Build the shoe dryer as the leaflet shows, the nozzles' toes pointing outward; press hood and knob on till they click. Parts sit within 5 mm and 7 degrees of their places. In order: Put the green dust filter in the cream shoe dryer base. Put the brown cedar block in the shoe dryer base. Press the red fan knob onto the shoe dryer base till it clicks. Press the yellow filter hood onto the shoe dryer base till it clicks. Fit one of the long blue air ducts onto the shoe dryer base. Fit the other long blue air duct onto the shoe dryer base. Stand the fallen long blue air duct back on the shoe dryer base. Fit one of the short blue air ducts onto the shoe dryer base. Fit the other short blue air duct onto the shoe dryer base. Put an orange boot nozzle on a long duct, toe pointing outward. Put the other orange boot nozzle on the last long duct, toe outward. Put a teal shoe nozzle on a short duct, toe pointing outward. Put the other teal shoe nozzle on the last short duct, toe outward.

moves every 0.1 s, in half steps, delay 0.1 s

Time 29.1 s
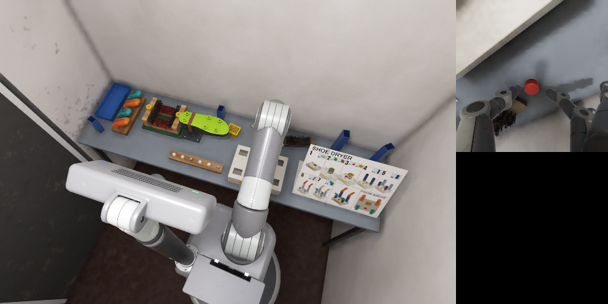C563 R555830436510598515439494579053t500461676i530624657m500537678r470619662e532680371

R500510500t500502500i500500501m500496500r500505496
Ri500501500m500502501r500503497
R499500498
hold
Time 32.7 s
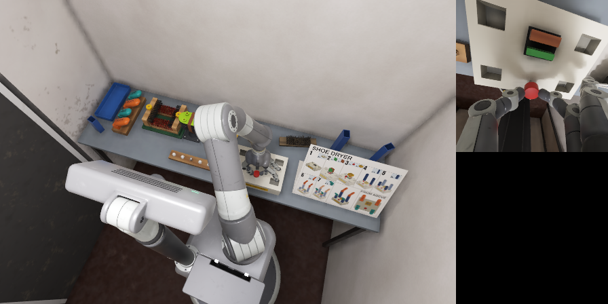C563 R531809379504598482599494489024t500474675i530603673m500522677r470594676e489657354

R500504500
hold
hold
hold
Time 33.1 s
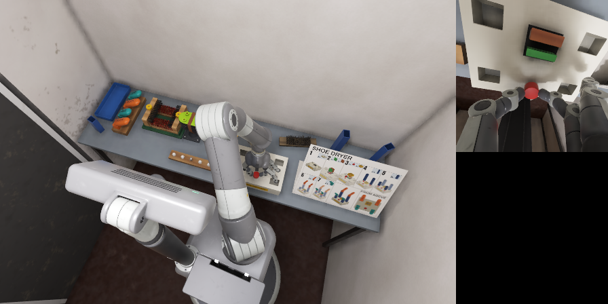C563 R531811379504598482599494489024t500474675i530603673m500522677r470594676e490659356

hold
hold
R501502502
R501506504
R501506502500502500500
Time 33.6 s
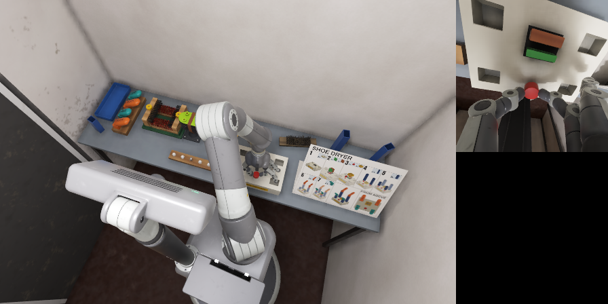C563 R531811379504598482599494489024t500474675i530603673m500522677r470594676e490659356

R500504500
R500506500
R500508500
R500510500
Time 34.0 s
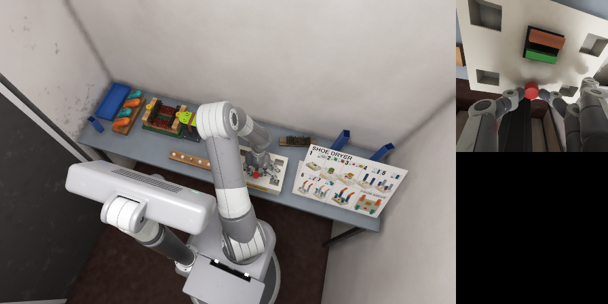C563 R531813379504598482599494488024t500474675i530603673m500522677r470594676e490660357

R502510499
hold
R500502500
hold
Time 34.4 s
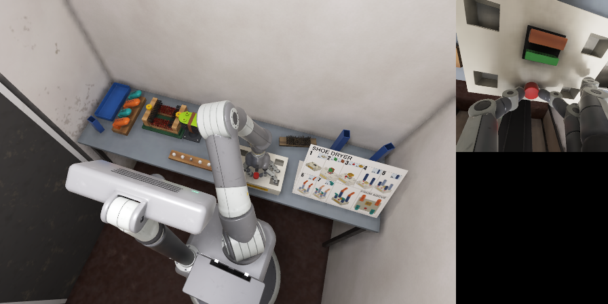C563 R531814379504598482599494488024t500474675i530603673m500522677r470594676e490662359

hold
R500506500
R500512500
R500514500
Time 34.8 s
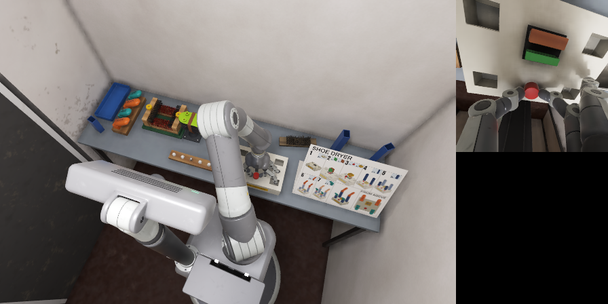C563 R531815379504598482599494488024t500474675i530603673m500522677r470594676e491662359

R500518500
R500518500
R501518502
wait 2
R502512499
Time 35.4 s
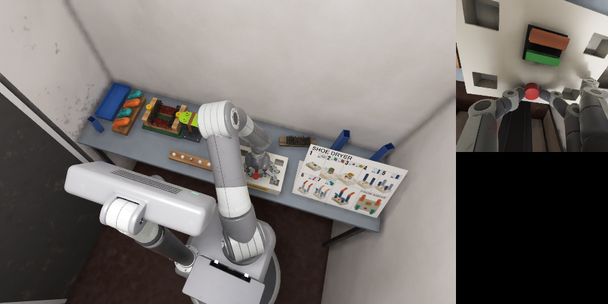C563 R531816379503598482599494488024t500475674i530603673m500522677r470594676e491662360

R502504499
R501500502
R500494500
R500492500
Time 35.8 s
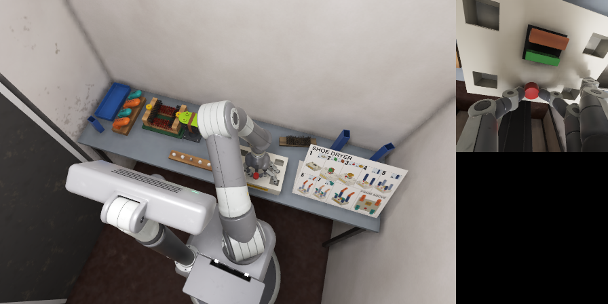C563 R531815379504598482599494488024t500475675i530603673m500522677r470594676e491662359

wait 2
R501496502t500515495i500502499m500477491
R501498502t500500499i500501500m500499500
Rt500499500m500501500
Rt500498500m500502500
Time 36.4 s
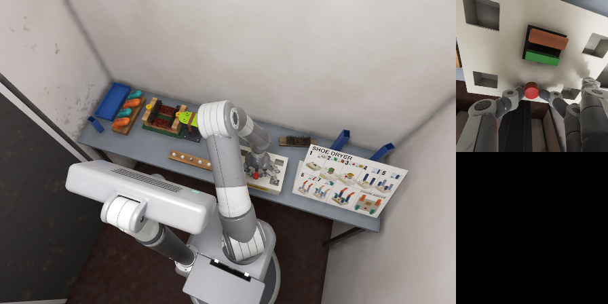C563 R531815379504598482599494488026t500474675i530604673m500523678r470594676e491662359

R500500500t500497500i500499501m500503500
Rt500494500i500506497m500507500r500509496
Rt500493500i500513491r500519490
Rt500496500i500514490
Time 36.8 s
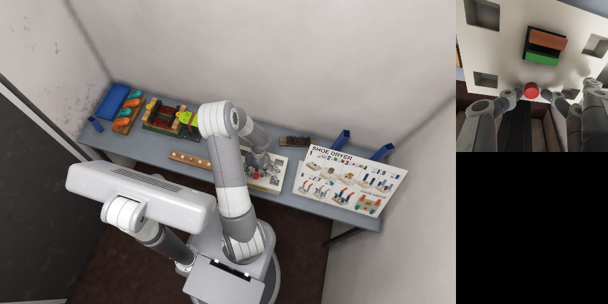C563 R531815380504598482599494488037t500468675i530607671m500529678r470599674e491662359

Ri500508494r500518488
R500492500t500494500i500505496m500506500r500512491
R501472502t500486500i500506495m500514500r500510492
R497456518501504502500t500483500i500508493m500517500r500506495
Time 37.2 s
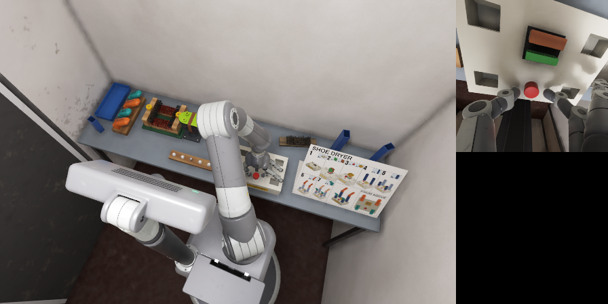C563 R531813380504598482599494488048t500463676i530617663m500535678r470620661e490661358

R492452553503512501500
R488458586504520499500
R485466608504526499500i500503497
R483474615504528501500
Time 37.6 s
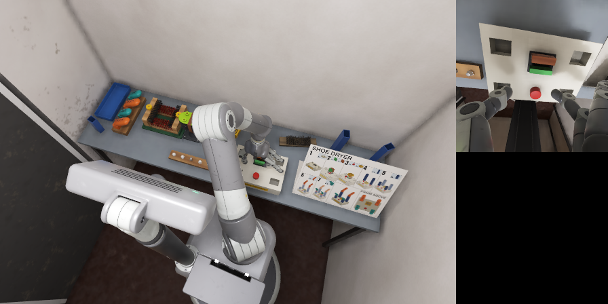C563 R529803393502599484597495477077t500449676i530622659m500549678r470624657e488659355

R482480618504528501500i500503497
R481484616504528501500
R475482616504526501500
R466480612506524500500
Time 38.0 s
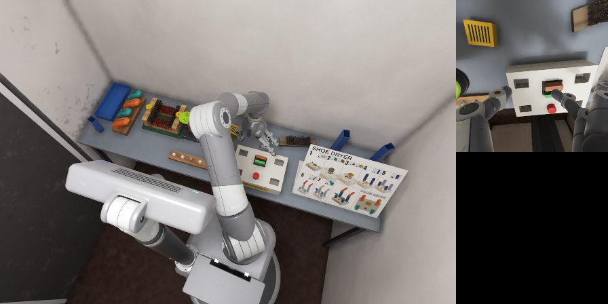C563 R525799419499599487590495456078t500448676i530622659m500549678r470624657e485667362

R455476607506522500500
R446478598504518501500
R438486581504512499500
R439508564504506499500
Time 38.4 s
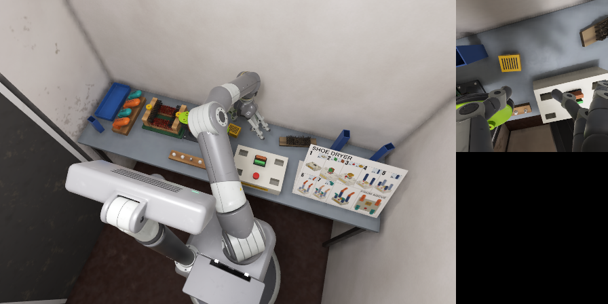C563 R515794442498599489582496443078t500448676i530622659m500549678r470624657e482678369

R448548547503504501500
R462586532e486568528
R479608520
R488606508
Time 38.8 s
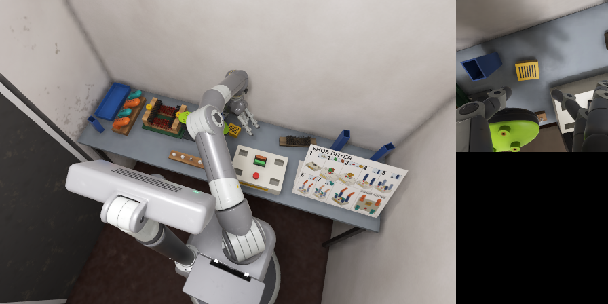C563 R504807451498599490580496441078t500448676i530622659m500549678r470624657e479690374

R498584501504500501500
R502554499
R504524499
R502506499
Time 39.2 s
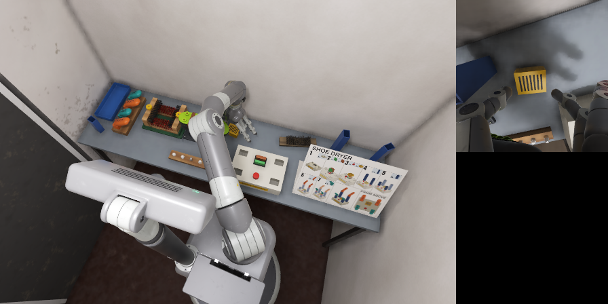C563 R503823452497600491580497440078t500448676i530622659m500549678r470624657e479702378

hold
hold
hold
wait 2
R500516500
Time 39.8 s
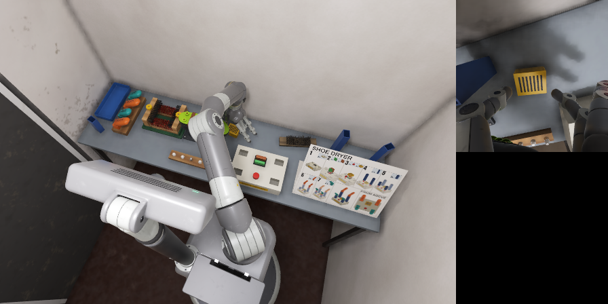C563 R503823452497600491580497440078t500448676i530622659m500549678r470624657e479702378

R501532502
R501538502
R501534502500500500500
R498520501
